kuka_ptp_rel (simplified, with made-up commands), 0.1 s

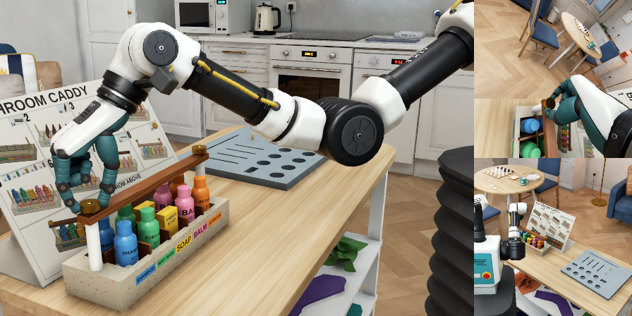R joints 58 -6 68 4 -86 -13, 702 -164 157, -1 0 -100, 95 31 -1, 10, tips 17 31 124, 16 67 125, 7 45 70, -10 41 62, -22 41 56. Torso joints 294. Base. Camera 655 492 429, -23 -92 -32, -97 24 -1

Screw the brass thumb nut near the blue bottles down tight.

PTP_REL {A1 0.02, A2 -0.01, A3 -0.06, A4 -0.01, A5 0.03, A6 0.00}
GRIP(15.9)
SET_thumb({thumb_x 0.2, thumb_y -2.2, thumb_z 0.0})
SET_index({index_x 0.1, index_y 2.3, index_z 0.1})
